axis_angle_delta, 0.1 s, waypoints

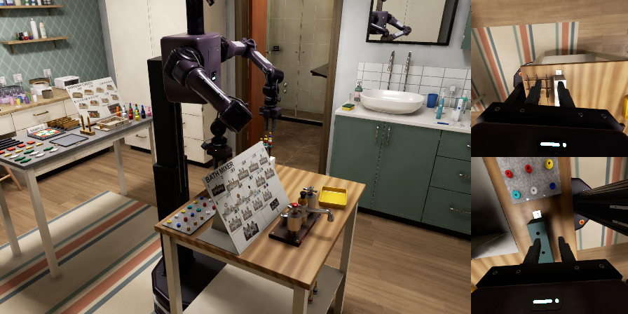R 167 -75 112, 0 0 -100, -93 37 0, 36. L 324 318 192, 0 0 -100, 92 -40 0, 32. Base. Camera 627 -1478 814, -24 89 -40, 97 26 -1

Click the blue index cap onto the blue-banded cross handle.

right position: -0.4 5.2 -1.8; rotation: -0.37 -0.15 -0.92 0.7
left position: -0.1 0.0 0.0; rotation: 0.48 0.76 -0.43 0.1
base: 0.0 0.0 0.0
